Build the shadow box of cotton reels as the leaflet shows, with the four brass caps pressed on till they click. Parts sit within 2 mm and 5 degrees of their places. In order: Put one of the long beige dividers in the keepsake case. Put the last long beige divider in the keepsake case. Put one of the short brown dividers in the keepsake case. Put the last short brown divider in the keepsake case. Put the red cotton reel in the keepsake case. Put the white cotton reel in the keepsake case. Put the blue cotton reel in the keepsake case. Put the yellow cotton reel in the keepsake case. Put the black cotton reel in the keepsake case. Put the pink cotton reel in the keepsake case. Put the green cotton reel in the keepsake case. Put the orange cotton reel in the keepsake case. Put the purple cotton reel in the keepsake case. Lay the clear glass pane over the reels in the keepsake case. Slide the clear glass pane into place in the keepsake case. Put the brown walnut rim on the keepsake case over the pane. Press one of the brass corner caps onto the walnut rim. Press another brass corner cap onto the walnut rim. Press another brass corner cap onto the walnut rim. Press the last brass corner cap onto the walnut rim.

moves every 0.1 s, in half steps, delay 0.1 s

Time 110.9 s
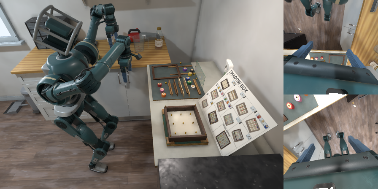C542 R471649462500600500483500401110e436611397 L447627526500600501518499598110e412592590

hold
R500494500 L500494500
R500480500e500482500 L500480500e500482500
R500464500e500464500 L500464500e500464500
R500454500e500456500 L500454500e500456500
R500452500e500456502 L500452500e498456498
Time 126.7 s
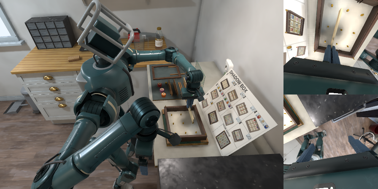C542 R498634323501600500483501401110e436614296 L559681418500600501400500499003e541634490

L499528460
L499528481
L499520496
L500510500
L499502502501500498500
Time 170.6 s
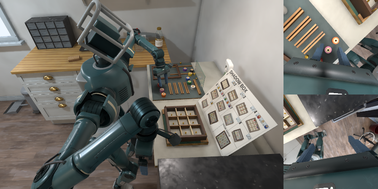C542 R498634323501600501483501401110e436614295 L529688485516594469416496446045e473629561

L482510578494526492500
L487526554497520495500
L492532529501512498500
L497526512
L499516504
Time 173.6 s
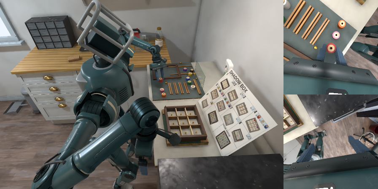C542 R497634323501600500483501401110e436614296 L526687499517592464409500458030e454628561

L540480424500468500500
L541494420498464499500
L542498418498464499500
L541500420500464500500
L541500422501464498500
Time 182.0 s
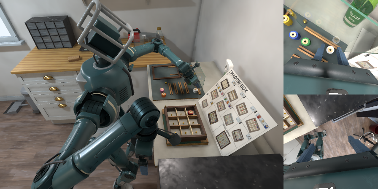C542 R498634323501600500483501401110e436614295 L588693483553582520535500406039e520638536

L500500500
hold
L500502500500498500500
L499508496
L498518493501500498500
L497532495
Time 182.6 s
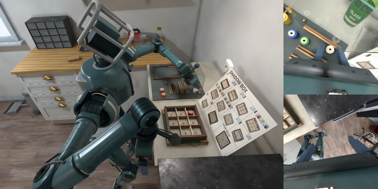C542 R498634323501600500483501401110e436614295 L588695483553582520536500407039e520639536

L499538498
L500532500
L500522500
L500510500
hold
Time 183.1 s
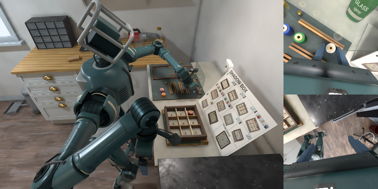C542 R498634323501600500483501401110e436614295 L588703482554582520535500406039e521642534

hold
L500500500500500500461
hold
hold
hold
L498494499
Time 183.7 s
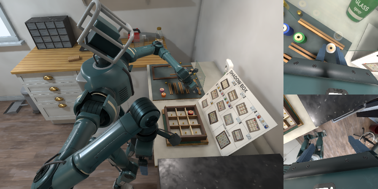C542 R498634323501600500483501401110e436614295 L588703482554582520535500406030e521642535

L498484499
L501466498
L499446496
L488430482500502500500
L476426460500506500500e513468489
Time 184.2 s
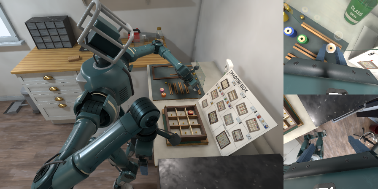C542 R498634323501600500483501401110e436614295 L587698482554582520535500406030e521640535

L466440438500508500500
L457464423501510502500
L452486413501512502500
L453496410500512500500
L456500406500512500500
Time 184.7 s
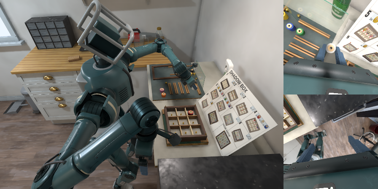C542 R498634323501600500483501401110e436614296 L577683464555582516527500404030e527635528

L459502405500512500500
L465502403498512499500e534502426
L474500401498514499500e530498417
L482500397500514500500e527500412
L488502397499514502500
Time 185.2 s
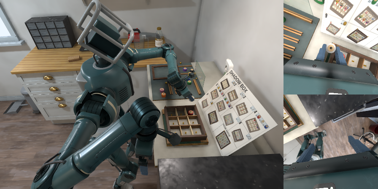C542 R498634323501600500483500401110e436614295 L567682437557582509516500401030e537637508

L492502398499514502500
L495504403498514499500
L497514422498512499500
L498524448500508500500
L500528471
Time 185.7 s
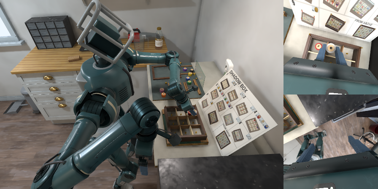C542 R498634323501600500483501401110e436614295 L565684413557582502504500400030e541638485

L499524489498502499500
L499516498
hold
hold
hold
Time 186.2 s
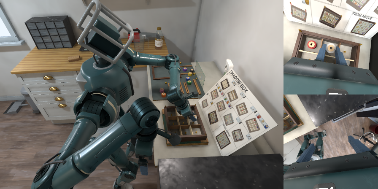C542 R498634323501600500483501401110e436614295 L565689407557582500501499400030e540641482

L502508501
L502516501
L502522501502500499500
L502526501
L500524500
L500518500
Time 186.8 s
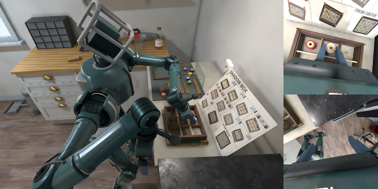C542 R498634323501600500483501401110e436614295 L565693407557582501501500400030e540643481

L500516500
L500514500
L500508500
hold
hold
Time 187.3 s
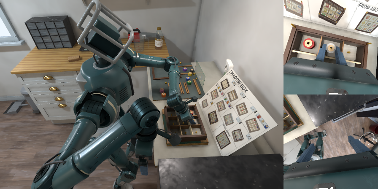C542 R498634323501600500483501401110e436614295 L565698407558582501501500400030e539645481

L500500500500500500510
L500500500500500500506
hold
hold
L500494500
L500484500
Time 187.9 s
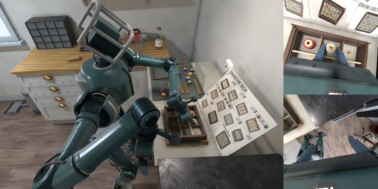C542 R498634323501600500483501401110e436614295 L565698407558582501501500400036e539645481

L501470502
L500454506
L496454528499494502500
L493470562499486504500e502480551
L491486589496480505500
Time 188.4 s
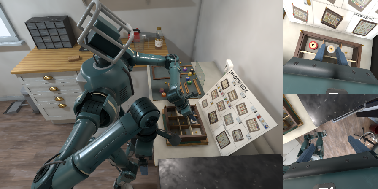C542 R498634323501600501483501401110e436614295 L565689410557582502503500400036e540641484

L490496601496476505500
L489502605499476504509
L489502605499476504500
L489502605498476506500
L491502605498476506500
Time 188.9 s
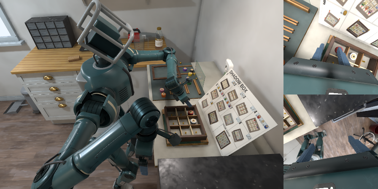C542 R498634323501600501483501401110e436614295 L562687437553584511524498403045e537640506

L493502604498476506500
L493502604498476506500e457486584
L498502603500476506500
L501500604498476506500
L506500602498476506500
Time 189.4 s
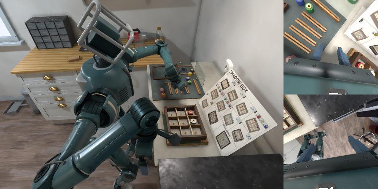C542 R498634323501600501483501401110e436614296 L560687466544587521546498411045e526639529

L513500601499478504500
L523500600499478504500
L532500599498478506500
L543500591499478504500
L552500588499480504500e479486517
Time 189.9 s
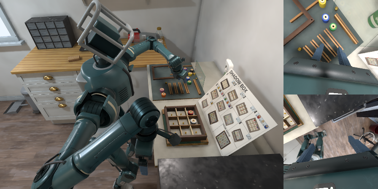C542 R498634323501600501483501401110e436614296 L565687494535590527564499423045e510637545

L556502581499482504500
L556502574499484502500
L545512561499486502500
L530526540499490502500
L517532521
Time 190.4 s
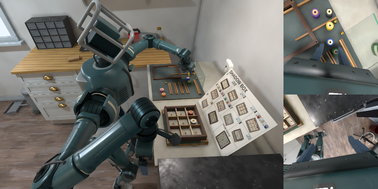C542 R498634323501600500483501401110e436614295 L579689516527591532576500435045e508635547

L507526506
L500516500501500498500
hold
hold
hold
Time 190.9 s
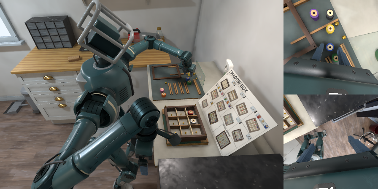C542 R498634323501600501483501401110e436614295 L581694519526591532577500436045e508637547

L500508500
L500520500498500499500
L500532500
L500538500
L501532498
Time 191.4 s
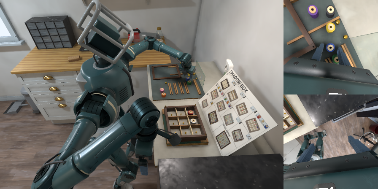C542 R498634323501600500483501401110e436614295 L581700519526591531577500436045e508638547

L500520500
L499508502
L500502500
hold
L500500500500500500460
L500500500500500500460
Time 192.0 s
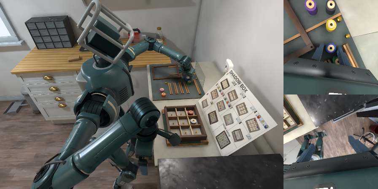C542 R498634323501600500483501401110e436614295 L581703518526591531577500436045e508639546

L500500500500500500460
L500500500500500500465
hold
hold
L500494500
L500484500
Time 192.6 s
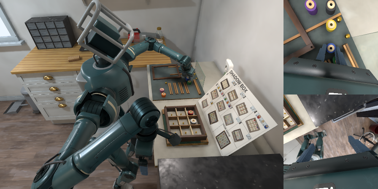C542 R498634323501600500483501401110e436614295 L581703518526591531577500436029e508639546

L500464500
L500440500
L501420498
L499406496
L496420472499504502500
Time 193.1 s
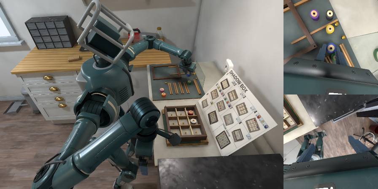C542 R498634323501600500483501401110e436614295 L581690518527591531577499436029e508636547

L492456433499514502500e526482482
L490486404502520501500e537490471
L488496395500520500500e541500466
L487500394500520500500
L487500394500520500500
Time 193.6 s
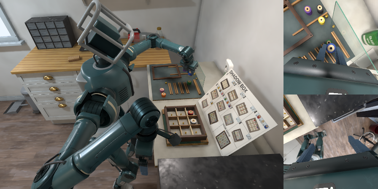C542 R498634323501600501483501401110e436614296 L579679499530591528568500427029e515633542

L487500394500522500500
L487502394499522502500
L485502392499520502500
L487500394498520499500
L487500394498522499500
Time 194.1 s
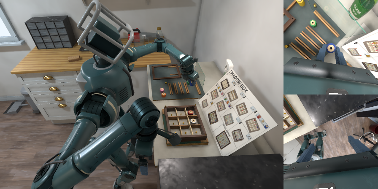C542 R498634323501600500483501401110e436614296 L576679473534591522554500416029e528634527

L487500394500522500500
L487500394500520500500e533496420
L487500394500520500500e529494421
L487500394498520499500e524498417
L487500394498520499500e519498420
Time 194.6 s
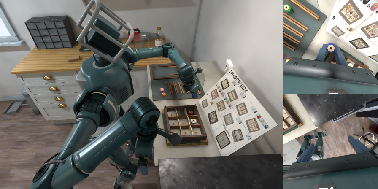C542 R498634323501600500483500401110e436614295 L572679440538591514535500406029e537634506

L487498392498522499500e514496415
L485500394500522500500
L487498394500522500500
L487502394498522499500
L485504398498520499500
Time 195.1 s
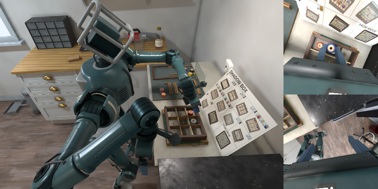C542 R498634323501600500483501401110e436614295 L568679411540592506515500401029e541634482

L487510407499518498500
L493524431499514498500
L497544468
L500548494
L499532502
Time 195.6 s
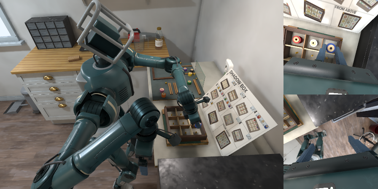C542 R497634323501600500483501401110e436614295 L565685390541591500501500400029e538636465

L499518502
hold
hold
hold
L500508500
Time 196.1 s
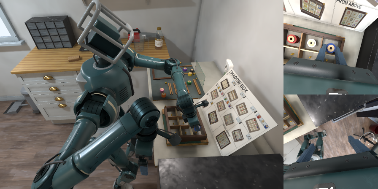C542 R498634323501600500483501401110e436614295 L565690390541591500501499400029e538639465

L502516501
L502522501
L500526500
L500524500
L500520500
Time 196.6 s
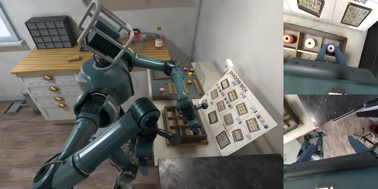C542 R498634323501600500483501401110e436614295 L565695390541591500501499400029e538641465

L500516500
L500514500
hold
hold
hold
L500502500501500502510
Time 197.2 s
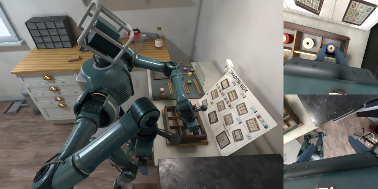C542 R498634323501600500483501401110e436614295 L565698390541591500501499400029e538643465

L500502500501500502507
hold
hold
L500494500
L500484500
L500468500
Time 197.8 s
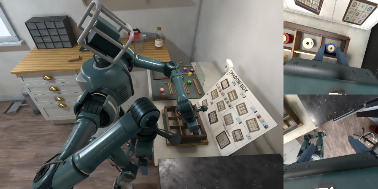C542 R498634323501600500483501401110e436614295 L565698390540592501501500400036e537643465

L500450500
L500432500
L500416500
L496416515500502500500
L487428544501506504500
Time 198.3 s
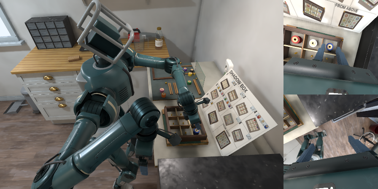C542 R498634323501600500483501401110e436614295 L565682390540592500501500400036e538635465

L480450571500508506500
L475480588502508507500
L474498599504510509509
L475504601504510509500
L482504601504510509500
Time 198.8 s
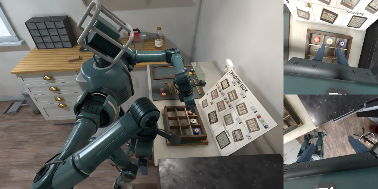C542 R498634323501600501483501401110e436614295 L561671407536593499495501400036e541631485

L489504603504510509500
L499504604504510509500
L508504602503510511500
L514502604503510511500
L519502601502510509500
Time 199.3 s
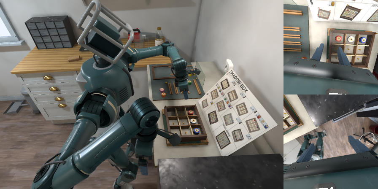C542 R498634323501600501483501401110e436614295 L558671438527596498484502401045e535633512

L524502598502512509500
L528502599504510507500
L532500599504510507500e456490560
L535500597502510509500
L535500595502510509500
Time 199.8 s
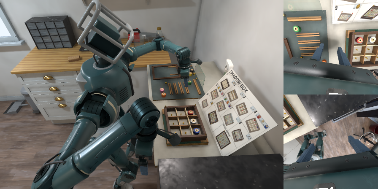C542 R498634323501600501483501401110e436614295 L565672465519598498474503404045e523633533

L535502595502510507500
L535500595502510507500
L535498595502510507500
L535500595504510507500
L535500595504510507500
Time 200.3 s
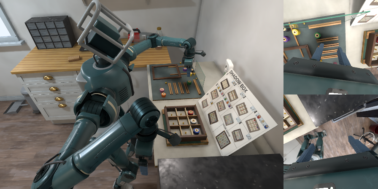C542 R498634323501600501483501401110e436614295 L574672492511599497464502407045e513632543

L537500598502510507500
L535500595502510507500
L536500593502510507500
L536502593503510505500
L533516582503508505500
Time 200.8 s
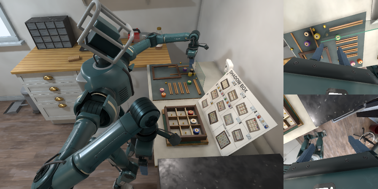C542 R498634323501600500483501401110e436614295 L583672517504600499456500410045e513632544

L524538563503506505500
L516558538503504503500
L508570517
L503572503
L500564500e495514503
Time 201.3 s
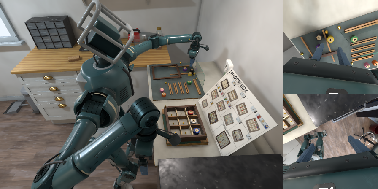C542 R498634323501600500483501401110e436614295 L589681534499600500451499413045e515635541

L501548498
L500530500
L500516500
L500506500
hold
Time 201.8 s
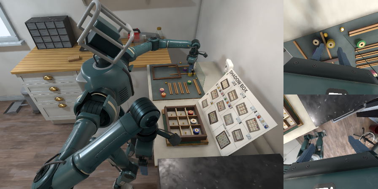C542 R498634323501600501483501401110e436614295 L589695534499600500451500413045e515638541

hold
L500508500
L498520499
L498534499
L500540500
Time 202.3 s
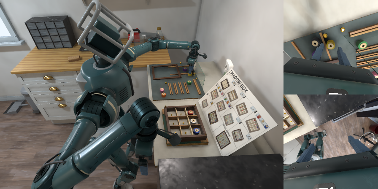C542 R498634323501600500483501401110e436614295 L589698534500600500451500413045e515638541

L500532500
L500520500
L500510500
hold
hold
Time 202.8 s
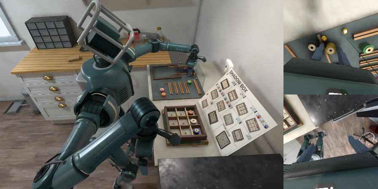C542 R498634323501600500483501401110e436614296 L589705534500600500451500413045e515641541

L500500500502500501460
L500500500502500501460
L500498500500500500461
hold
hold
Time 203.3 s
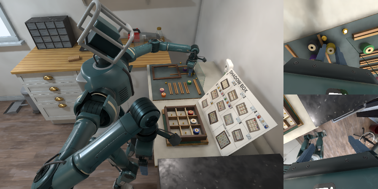C542 R498634323501600500483501401110e436614295 L589705534499600501451500413030e515641540

L500490500
L500476500
L500454500
L500436500
L498416499
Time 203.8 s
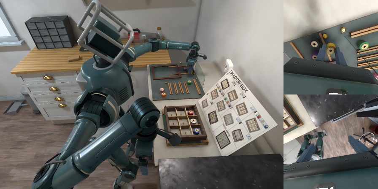C542 R498634323501600500483501401110e436614295 L589697534500600501451500413029e515639541

L493410494
L471434471500496500500
L447466445499492502500
L434486431499490502500
L432498426499490502500
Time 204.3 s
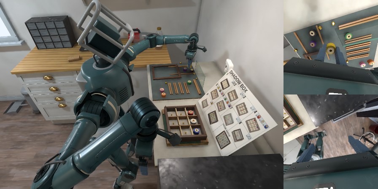C542 R498634323501600500483501401110e436614295 L583681528500600501454501411029e511634545

L432504424499490502500
L436502419498490501500
L442502413498488501500
L451502411499488502500e510496495
L460502407499488502500
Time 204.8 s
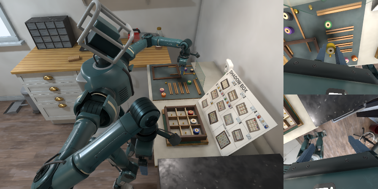C542 R497634323501600500483501401110e436614296 L564680503500600501464501407029e505634549

L465500403499486502500
L470502402499486502500
L477502400500488500500
L482500401498488499500
L485500400498486499500
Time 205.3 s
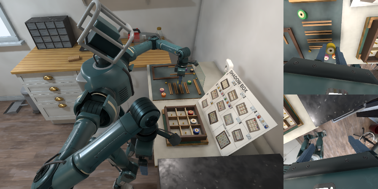C542 R498634323501600500483501401110e436614295 L556680476500600501476501403029e516635541

L487500399500486500500
L489500399500486500500
L491500400500486500500
L489500399498486499500e544498419
L490500397498486499500e539496413
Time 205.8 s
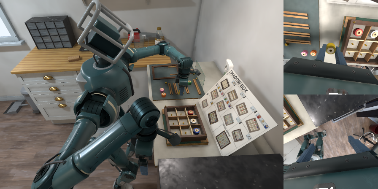C542 R498634323501600500483500401110e436614295 L553680448500600501489501401029e531637522

L491502400500486500500e534500412
L492510410500488500500e525502420
L492520425498490499500
L496536455498494499500
L498546485
